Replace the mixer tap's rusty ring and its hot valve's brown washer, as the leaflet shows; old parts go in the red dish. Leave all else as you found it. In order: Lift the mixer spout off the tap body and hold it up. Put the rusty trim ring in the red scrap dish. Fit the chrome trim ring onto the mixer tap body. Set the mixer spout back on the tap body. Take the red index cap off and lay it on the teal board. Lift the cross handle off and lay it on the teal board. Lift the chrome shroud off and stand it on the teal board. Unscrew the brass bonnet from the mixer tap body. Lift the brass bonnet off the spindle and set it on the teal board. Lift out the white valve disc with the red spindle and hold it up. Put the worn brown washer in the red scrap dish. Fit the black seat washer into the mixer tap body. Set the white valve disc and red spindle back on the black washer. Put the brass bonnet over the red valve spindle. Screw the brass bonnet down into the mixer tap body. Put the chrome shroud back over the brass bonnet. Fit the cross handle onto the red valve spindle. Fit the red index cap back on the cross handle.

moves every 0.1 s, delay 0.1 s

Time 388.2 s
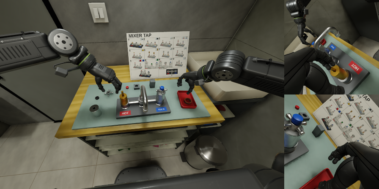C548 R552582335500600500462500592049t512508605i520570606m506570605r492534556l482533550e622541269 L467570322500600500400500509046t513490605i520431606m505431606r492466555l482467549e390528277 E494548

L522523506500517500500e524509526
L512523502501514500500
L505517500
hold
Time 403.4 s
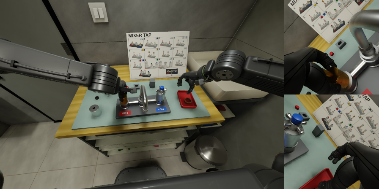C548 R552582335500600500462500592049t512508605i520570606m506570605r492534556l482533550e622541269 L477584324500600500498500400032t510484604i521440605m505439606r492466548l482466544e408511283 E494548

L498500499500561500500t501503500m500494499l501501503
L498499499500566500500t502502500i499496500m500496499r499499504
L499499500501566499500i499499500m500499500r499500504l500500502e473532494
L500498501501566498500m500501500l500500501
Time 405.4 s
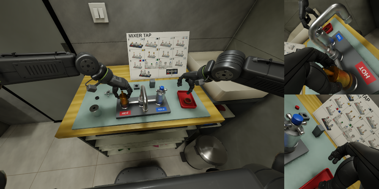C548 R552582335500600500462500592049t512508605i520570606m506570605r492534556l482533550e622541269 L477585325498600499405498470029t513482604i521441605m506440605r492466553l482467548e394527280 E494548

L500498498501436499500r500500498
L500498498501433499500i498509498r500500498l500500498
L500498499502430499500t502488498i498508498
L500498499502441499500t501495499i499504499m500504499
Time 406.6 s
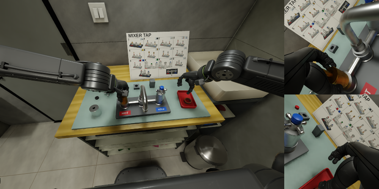C548 R552582335500600500462500592049t512508605i520570606m506570605r492534556l482533550e622541269 L477585324499600498465498406038t512487604i521436606m505436605r492466552l482467547e401514280 E494548

L499498501501565498500i499499500l500500501
L500498501501566497500i499500500r500500502l500500501
L500499501500569497500l500500501
L500499500500572497500l500500501
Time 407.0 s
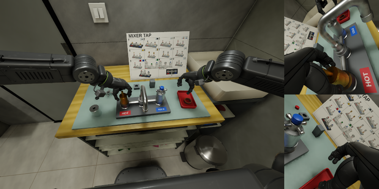C548 R552582335500600500462500592049t512508605i520570606m506570605r492534556l482533550e622541269 L477585324498600499412497453041t513487604i520434606m505434605r492466555l482467548e394524279 E494548

L501499499500574497500e524537534
L501498498500571497500t500497500i500504500m500503500l501500501
L501498498500554498500t500495500i500505500m500505500
L501498498500534499500t500495500i500506500m500505500
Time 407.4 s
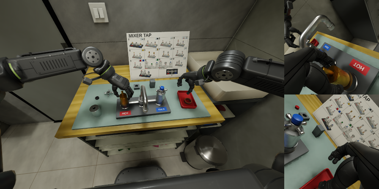C548 R552582335500600500462500592049t512508605i520570606m506570605r492534556l482533550e622541268 L477585325499600500404499529040t513487604i520434606m505435605r492466555l482467549e398537288 E494548

Lt500496500i500506500m500505500
L499500498500506500500t500501500i500506500m500505500
Li500504500m500505500
L499500499t500496499i500502499m500501499
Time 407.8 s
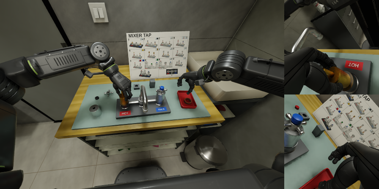C548 R552582335500600500462500592049t512508605i520570606m506570605r492534556l482533550e622541268 L477585324500600500417500556031t513484605i520441606m505440606r492466555l482467550e403540292 E494548

Lt500489499i500504499m500503499r500500499l500500499
Lt501483497i499506498m500505498r500500497l500500498
Li499508498m500506498
L500499499500499500500t501482496i499510498m500508497l500500498
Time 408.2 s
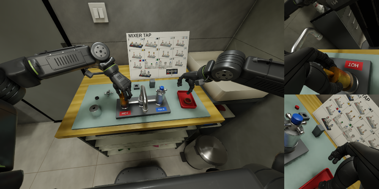C548 R552582335500600500462500592049t512508605i520570606m506570605r492534556l482533550e622541268 L477585324500600500417500556029t513483604i520441605m505441605r492466554l482467549e403540292 E494548

L500499499500497500500t501481494i499511497m500509496r500500498l500500498
L500499499500489500500t501480494r500500498
L499499499500470500500t501478494i498512497m500510497r500500498l501499498e482492485
L499499499500449500500r500500498
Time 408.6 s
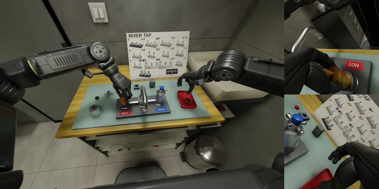C548 R552582335500600500462500592049t512508605i520570606m506570605r492534556l482533550e622541268 L477585324500600500415500553028t513482604i521442605m505442605r492466552l482467546e403540292 E494548

L499499499500435500500e469475467
L499499499501429500500t503479494r500500498l500500498
L500499499501430499500e490453471
L500499499501432499500
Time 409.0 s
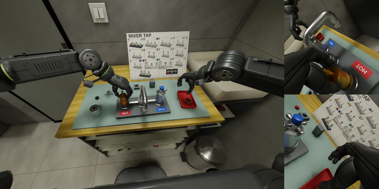C548 R552582335500600500462500592049t512508605i520570606m506570605r492534556l482533550e622541269 L477585325498600500400498494027t512482604i520442606m505441605r492466550l483466545e394533283 E494548

L500499498500434499500r499499499l500499499e510459488
L500499498500435498500
L500499498501433499500
L500499498502430499500
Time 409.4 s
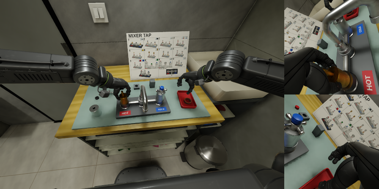C548 R552582335500600500462500592049t512508605i520570606m506570605r492534556l482533550e622541269 L477585325498600498431498428027t511482604i520442606m505441605r491466548l482465543e396519278 E494548

L500499499502438500500t503489498i499506498m500506498e540480520
L500499499502455500500t500501500i500501500m500501500
Lt500501500i500499500m500499500
L500499499501493500500t501501500i500498500m500499500
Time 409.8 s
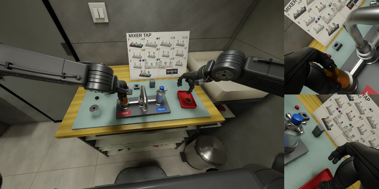C548 R552582335500600500462500592049t512508605i520570606m506570605r492534556l482533550e622541268 L477584324500600499491499400029t511482604i521441605m505440605r491466548l482465543e406513283 E494548

L499500498500514500500t501502500i500498500m500498500
L499500498499538500500t501502500i500497500m500498500e472513487
L499500498499556500500t501505500i500494500m500494500r500500502l500502502
L498500499500565500500t501503500r500499504l501502503
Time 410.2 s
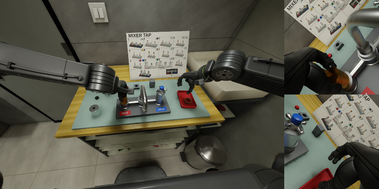C548 R552582335500600500462500592049t512508605i520570606m506570605r492534556l482533550e621541269 L477584324500600499484499401034t511485604i521439606m505438606r491466548l482465543e404514282 E494548

L498499500501568499500m500497500r500501505l500501504
L499498501501568498500t501500500i499499500r500500503l500500503e476541500
L500498502501568498500l500500502
L500499501501570497500r500500502
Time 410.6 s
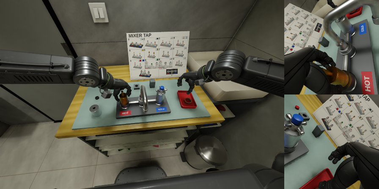C548 R552582335500600500462500592049t512508605i520570606m506570605r492534556l482533550e622541269 L477585324498600499423497437041t512487604i520434606m505433606r491466552l482467547e394522278 E494548

L500499500500573497500l500500501
L500499499499575497500l500500501e524533532
L501498498499572497500t500497500i500504500m500504500r500500502l500500502
L501498498500554498500t500495500i500505500m500505500
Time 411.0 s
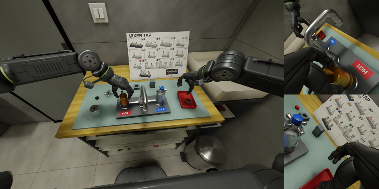C548 R552582335500600500462500592049t512508605i520570606m506570605r492534556l482533550e622541269 L477585325498600500400498510041t512487604i520434606m505434606r491466554l482467548e396537285 E494548

L501498498500533498500i500506500m500506500e520505516
L500499498500513500500t500496500i500506500m500506500
L499499498500495500500t500501500i500506500m500506500
L499500499500472501500i500501500m500506500
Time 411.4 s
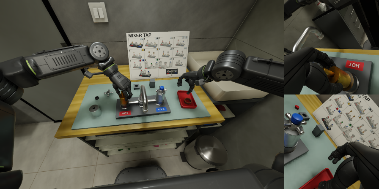C548 R552582335500600500462500592049t512508605i520570606m506570605r492534556l482533550e622541268 L477584324501600499416501554032t513484604i520440606m505440606r491466556l482467550e403539292 E494548

L499500499500450501500t500495499i500503499m500502499e473485475
L498500500501434501500t502485497i499506498m500504497r500500498l501500499
L498499499501428500500t502479495i499511497m500509496l501500498
L499498498501429498500t503480495i499512497m500511496r500500497e487455469
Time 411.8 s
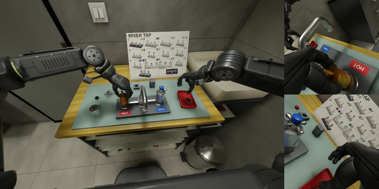C548 R552582335500600500462500592049t512508605i520570606m506570605r492534556l482533550e622541268 L477585325498600500401498515029t512483604i520441605m505442605r491466556l482467550e396535286 E494548

L500498498501432498500l501500498
L500498497501434498500i498512497r500500498l501500498e509458486
L500498497501435499500r500500498
L500498498501433499500r500500498l500500498
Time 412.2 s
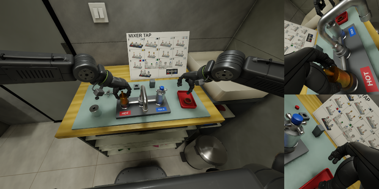C548 R552582335500600500462500592049t512508605i520570606m506570605r492534556l482533550e622541269 L477585325498600499419498442028t511482604i521442605m506442605r492466553l483467547e395521278 E494548

L500498498502430499500
L500498498503437499500t503491498i499506498m500506498
L500498498503455499500t500501500i500501500m500501500r500500501l500500501
Li500499500m500499500
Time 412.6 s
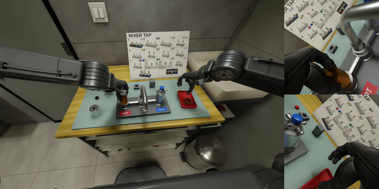C548 R552582335500600500462500592049t512508605i520570606m506570605r492534556l482533550e622541268 L477584324500600498479498402028t511482604i520441605m506441605r492466551l482467545e403514281 E494548

L500498498501493500500t500501500i500498500m500499500
L500499499500513500500t501502500i500498500m500498500e492502496
L500499499500537500500t501503500i500497500m500498500
L499500499500556500500t501505500i500495500m500494499r500500501l500500501
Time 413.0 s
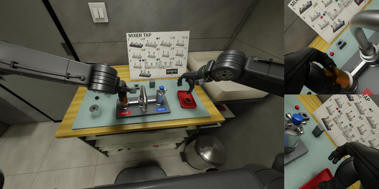C548 R552582335500600500462500592049t512508605i520570606m506570605r492534556l482533550e622541268 L477584324500600499495499400032t510484604i520439605m506439606r492466552l482467547e407513283 E494548

L498500498500566500500t502503500m500495499r500500502
L498499499501568499500m500497500l500500501
L499498501501568498500r500500502l500500501e476540499
L500498502501568497500l500500501
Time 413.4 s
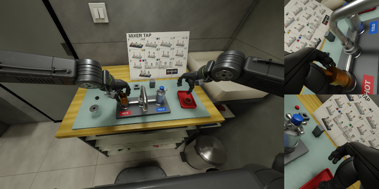C548 R552582335500600500462500592049t512508605i520570606m506570605r492534556l482533550e622541269 L477585324498600498436497423041t512488604i520434605m506434605r492466554l482467547e396519278 E494548

L500499501500570497500t501500501l500500501
L500499500500573497500r500500501l500500501
L500499499500575497500l500500501e524533532
L501498498500572497500t500496500i500504500m500504500l501500501
